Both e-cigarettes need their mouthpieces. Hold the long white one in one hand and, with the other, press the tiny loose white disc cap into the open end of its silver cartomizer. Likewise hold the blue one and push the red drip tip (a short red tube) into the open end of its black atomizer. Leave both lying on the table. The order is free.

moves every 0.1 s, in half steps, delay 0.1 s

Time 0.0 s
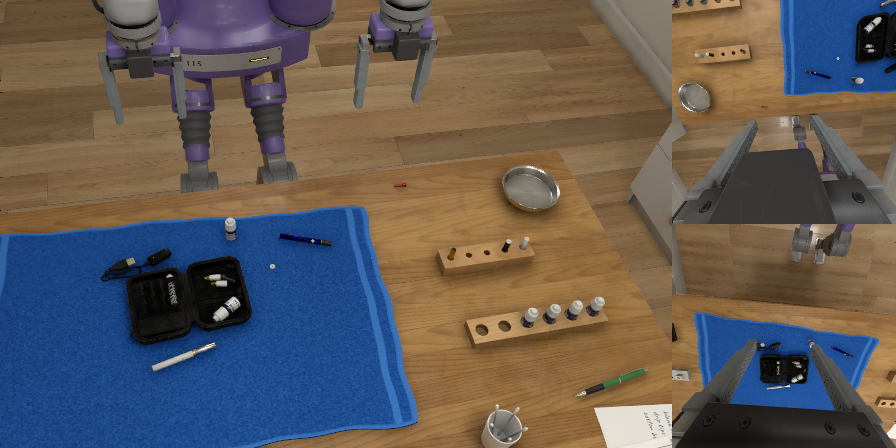C552 R443679440500600500597500523080e417602540 L532669447500600500403500477080e506607548

hold
R500494500 L500494500
R501478498e500480500 L501478498e500480500
R501460498e501460498 L501460498e500458500
R501450496e500448500 L501448496e500444500
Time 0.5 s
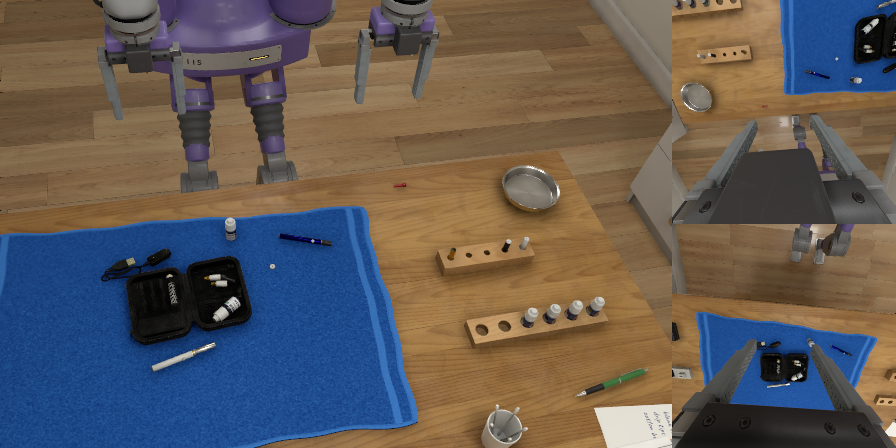C552 R443675440500600500597500523080e417601540 L532665447500600500403500477080e506606547

R502448494500500500500e500448500 L501448496500500500500e500446500
R501452498e500448500 L501452498e499444502
R499460502e500448500 L500460500e499442502
R499472502e500448500 L499472502e499442504
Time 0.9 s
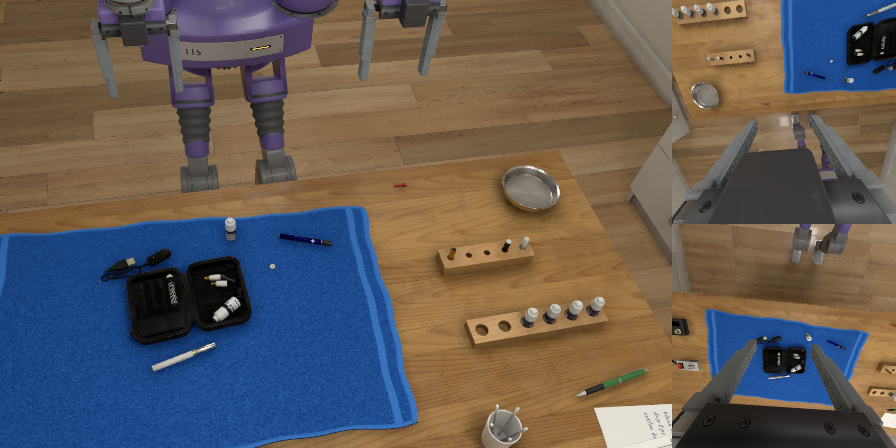C552 R443664440500600499597500523080e417589540 L532654447500600499403500477080e506594547

R499492504e501464498 L499492504e499458504
L499504504
hold
hold
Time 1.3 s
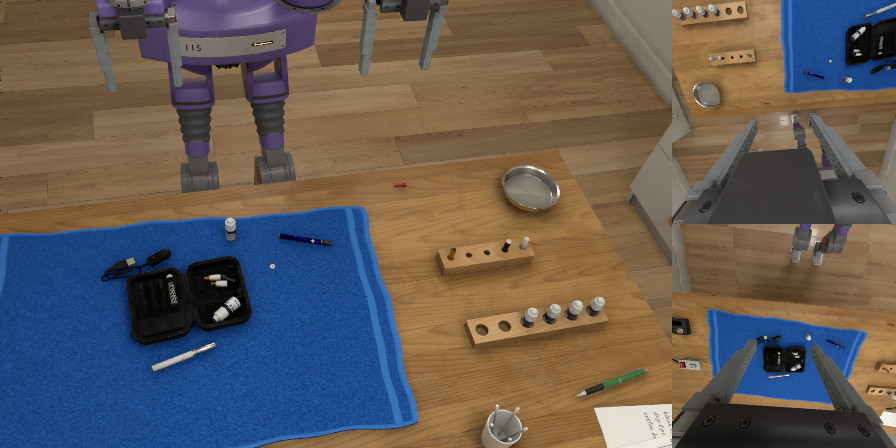C552 R443663440500600500597500523080e417581540 L532653447500600500403500477080e506585548

hold
R502502494500508500500 L500502494501492502500
R503506490500518500500 L499508491501484502500
R505514485498526499500 L490516493501476504500
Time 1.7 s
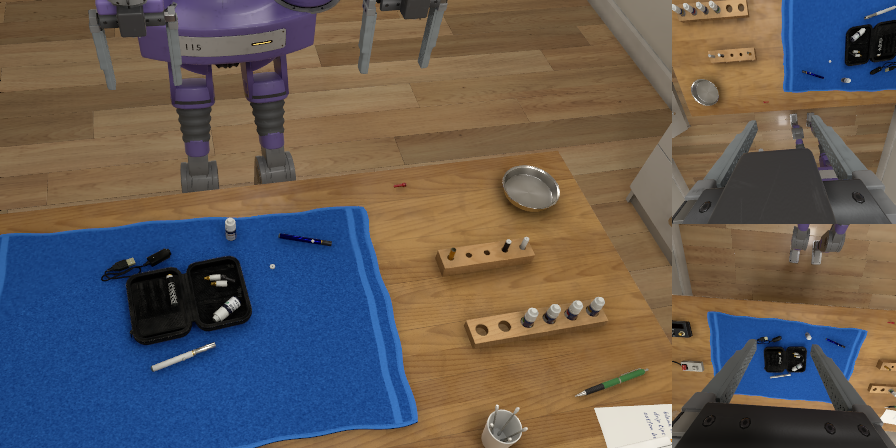C552 R443662440500600500598500519080e417582540 L532652447499600500404499473080e506586548

R507522477496532501494 L482526490502470507493
R511532464496534501500 L477540480503468505500
R515540450496536499491 L473552473503470505486
R516548440496536499500 L466560469502470507500
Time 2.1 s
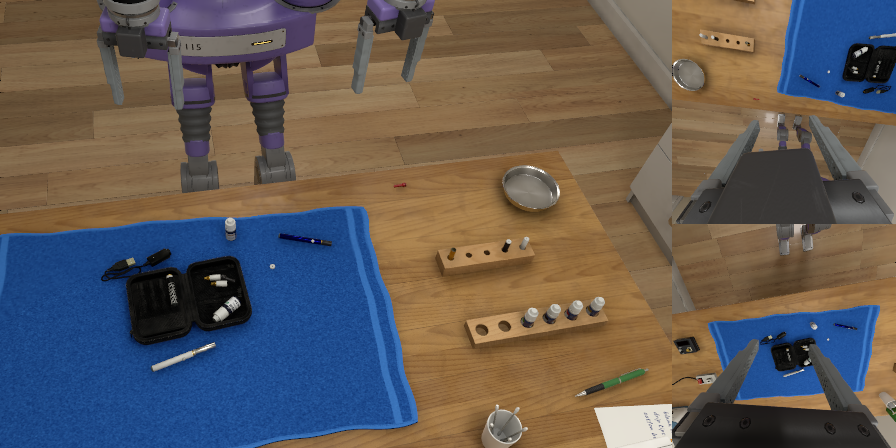C552 R445668434500600497600500495067e418583535 L528659444496600501412496453067e506587545

R517554436496534499494 L462566467502470507494
R519560432496532499500 L460570467505470506500
R520564429496532499493 L458572466505472506494
R521566425494532498500 L459574464503474505500
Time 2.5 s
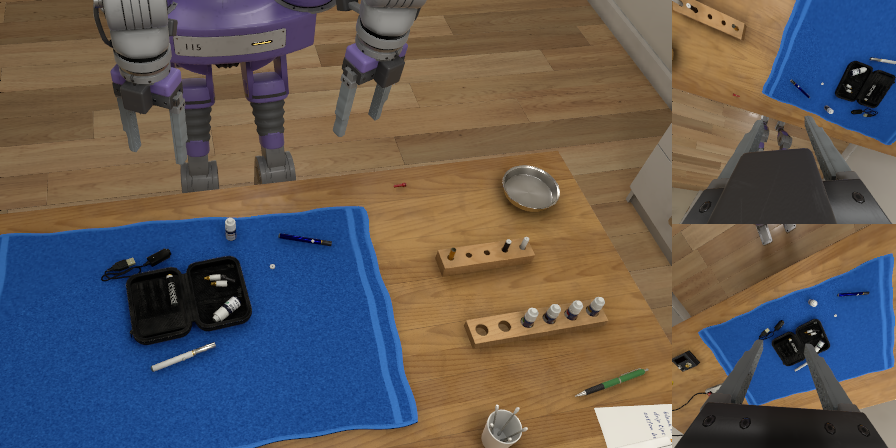C552 R449681420499600495595499469054e422589521 L519674437491600502425494434055e507591537

R520564427495532496494 L459574464503474505494
R520564429497530497500 L458572466505474506500
R520566427497530497494 L460572467505474506494
R522566427496530499500 L461574465505476504500
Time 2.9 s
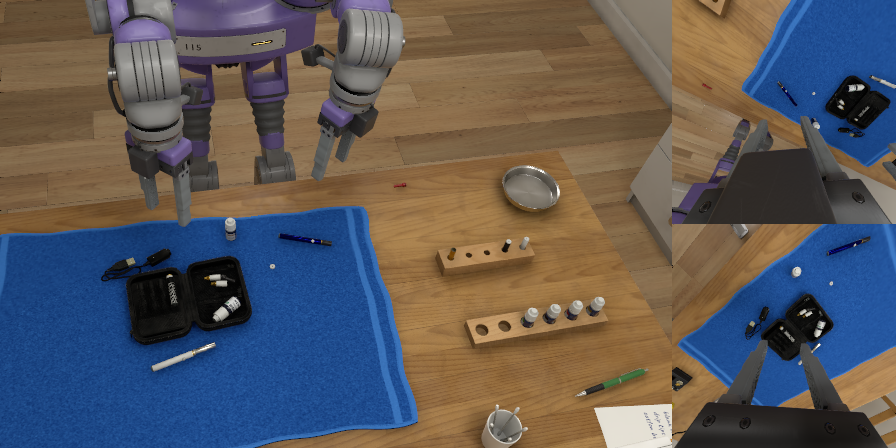C552 R454695404500600492585496448042e427599505 L510691429486599503440494420043e506597527

R522566429494530498493 L461574465505476504493
R520566429495532496500 L460574467505474506500
R519566431495532496493 L460574467505472506493
R519564432495532496500 L462574467505472504500
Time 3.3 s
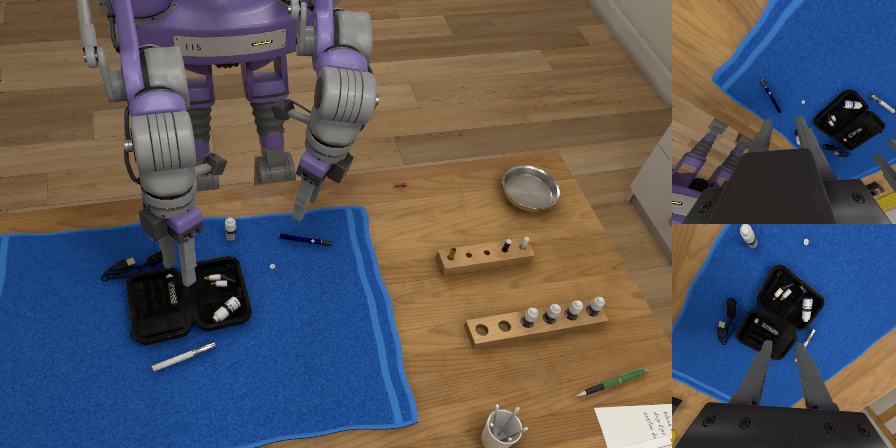C552 R459710388499599490570493429028e431614491 L502707421483598504457496410029e505606516

R519562437495534496496 L463570470505470504496
R517558445495534496500 L466566473507470504500
R515550452495530496500 L472560477507474504500
R511542464497518497500 L478548483503484503500
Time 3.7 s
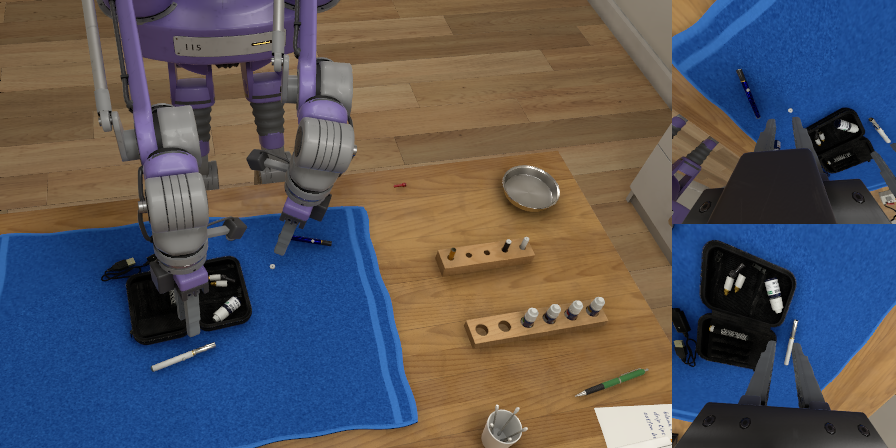C552 R463723375499599487550489414024e435632480 L494723415479598504478500402024e503617506

R507534477 L485534489
R504518489 L494518494
hold
R500500500
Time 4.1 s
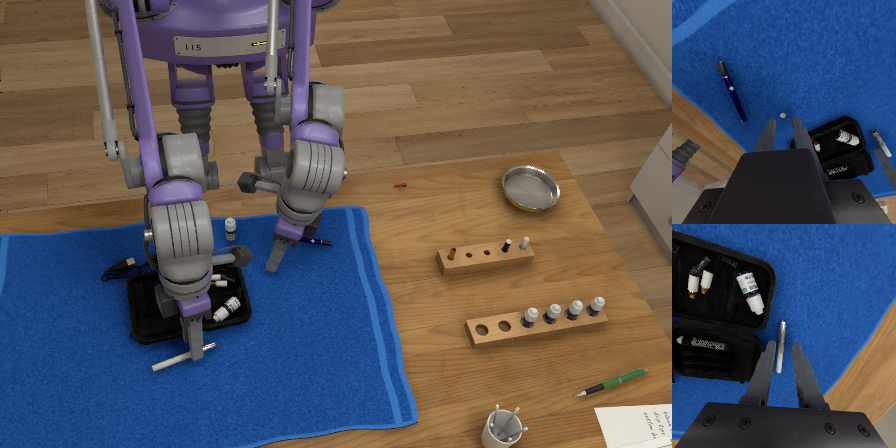C552 R464729371499599486545488412024e436644477 L491729413478597504483500402024e502623502

hold
R500502500500500500492 L500502500500500500494
R498514501 L499514502
R498526501 L501526504
R498524501 L501526502
